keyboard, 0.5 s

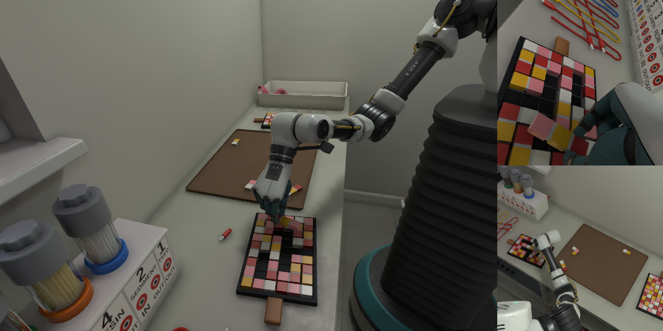R 43 464 489, 2 100 -3, -50 -2 -86, 8, tips 15 31 124, 15 62 125, 7 45 63, -10 43 56, -22 42 51. Base. Camera 526, -4 53 85, 100 7 0

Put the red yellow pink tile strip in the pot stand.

> d12 f9 s56 q15 x8
